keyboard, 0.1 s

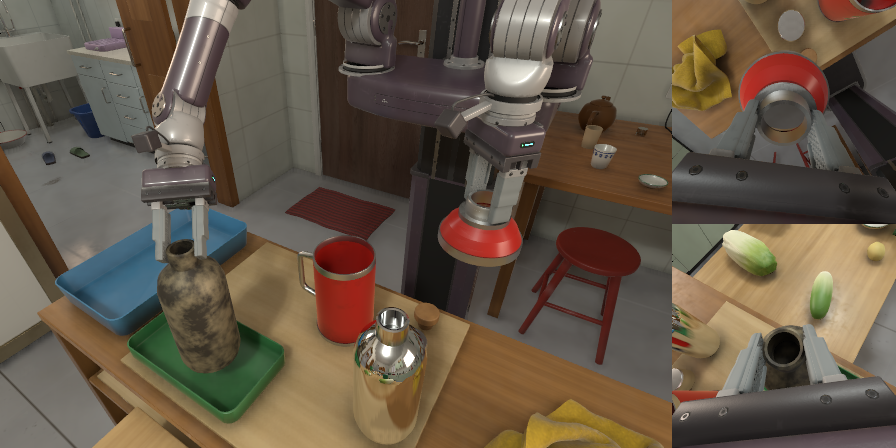R -228 346 434, 10 64 -76, -99 0 -13, 41. L 207 298 473, 0 100 0, -23 0 97, 53. Base. Camera 627, -1 57 82, 100 2 0

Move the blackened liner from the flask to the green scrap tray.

R> f8 x8 L> x10
